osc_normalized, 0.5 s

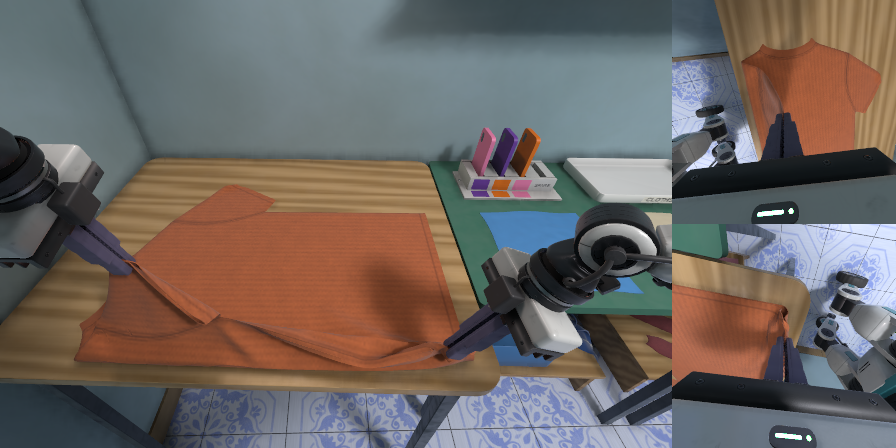R 392 -171 867, 1 37 -93, -100 -6 -3, 4. L 435 319 990, 24 0 -97, 97 1 24, 3. Base. Head 2 42. Camera 154 3 1331, 74 3 -67, 4 -100 0

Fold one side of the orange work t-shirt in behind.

[-0.151, 0.000, 0.000, 0.000, 0.000, 0.000, 0.98, 0.000, 0.000, 0.000, 0.000, 0.000, 0.000, 1.00, 0.153, 0.000, 0.000, 0.000, 0.000]
